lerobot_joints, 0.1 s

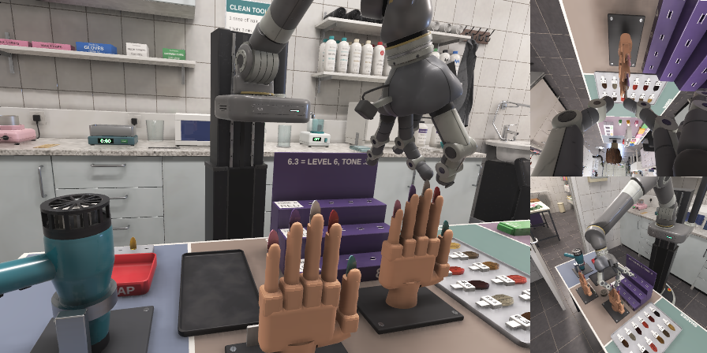R joints -8 47 -24 85 31 70 134, 707 19 258, 10 40 -91, -98 22 -1, 15, tips 0 -20 176, 30 121 160, 0 18 178, -30 120 161. Torso joints 897. Camera 998 -436 342, -86 45 -22, 45 89 5
{"j1.pos": -8.1, "j2.pos": 47.0, "j3.pos": -24.5, "j4.pos": 85.4, "j5.pos": 30.8, "j6.pos": 70.4, "j7.pos": 134.1, "grip.pos": 10, "thumb_x.pos": 0.0, "thumb_y.pos": -20.4, "thumb_z.pos": 175.8, "index_x.pos": 30.3, "index_y.pos": 121.5, "index_z.pos": 160.0, "middle_x.pos": 0.0, "middle_y.pos": 18.1, "middle_z.pos": 177.6, "ring_x.pos": -30.3, "ring_y.pos": 119.9, "ring_z.pos": 161.2, "t1.pos": 896.7}

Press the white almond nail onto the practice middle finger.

{"j1.pos": -8.0, "j2.pos": 47.7, "j3.pos": -24.3, "j4.pos": 85.3, "j5.pos": 31.4, "j6.pos": 69.6, "j7.pos": 133.9, "grip.pos": 10, "thumb_x.pos": 0.0, "thumb_y.pos": -21.0, "thumb_z.pos": 175.2, "index_x.pos": 30.3, "index_y.pos": 124.6, "index_z.pos": 157.3, "middle_x.pos": 0.0, "middle_y.pos": 18.0, "middle_z.pos": 177.9, "ring_x.pos": -30.3, "ring_y.pos": 124.0, "ring_z.pos": 156.9, "t1.pos": 896.5}
